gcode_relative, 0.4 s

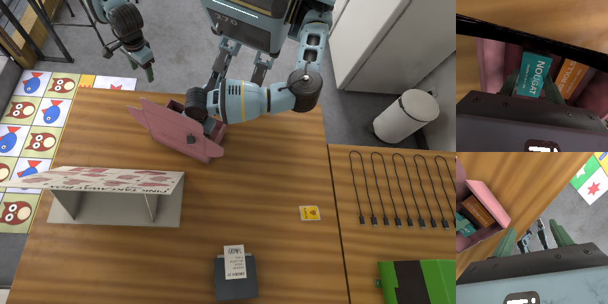R 470 -205 167, 0 -1 -100, -27 -96 1, 69. L 547 49 43, 0 0 -100, 1 -100 0, 49. Base. Camera 933 274 889, -40 -11 -91, -42 90 8

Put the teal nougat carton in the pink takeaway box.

T2 G91 G1 X0.2 Y-0.5 Z-10.3 A0.0 B0.1 C0.0 S63.6
